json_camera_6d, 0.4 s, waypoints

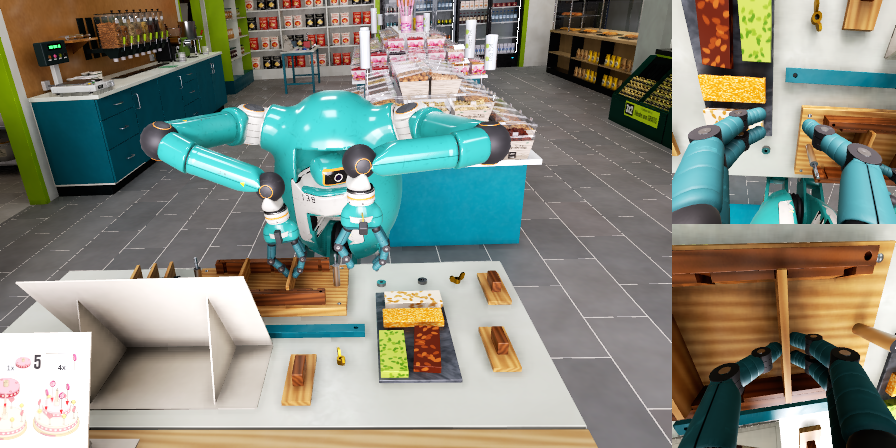R -118 122 1297, 18 90 40, 98 -14 -12, 6, tips 0 -10 145, 12 12 147, -12 12 147. L 61 86 1123, 5 91 41, -100 3 7, 40, tips 0 29 145, 12 -28 146, -12 -28 146. Base. Camera 696, -5 -91 -40
{"right": {"position": [-0.118, 0.122, 1.297], "rotation": [0.054, -0.411, 0.910, 0.983, -0.138, -0.120], "gripper": 0.006, "thumb": [0.000, -0.010, 0.145], "index": [0.012, 0.012, 0.147], "middle": [-0.012, 0.012, 0.147]}, "left": {"position": [0.061, 0.086, 1.123], "rotation": [-0.047, 0.409, -0.911, -0.997, 0.031, 0.065], "gripper": 0.040, "thumb": [0.000, 0.029, 0.145], "index": [0.012, -0.028, 0.146], "middle": [-0.012, -0.028, 0.146]}, "base": [0.000, 0.000, 0.000]}

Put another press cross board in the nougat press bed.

{"right": {"position": [-0.155, 0.088, 1.295], "rotation": [0.033, -0.412, 0.911, 0.984, -0.144, -0.101], "gripper": 0.030, "thumb": [0.000, -0.023, 0.145], "index": [0.012, 0.023, 0.147], "middle": [-0.012, 0.023, 0.147]}, "left": {"position": [0.061, 0.086, 1.123], "rotation": [-0.047, 0.408, -0.912, -0.997, 0.031, 0.065], "gripper": 0.039, "thumb": [0.000, 0.029, 0.145], "index": [0.012, -0.027, 0.147], "middle": [-0.012, -0.028, 0.146]}, "base": [0.000, 0.000, 0.000]}
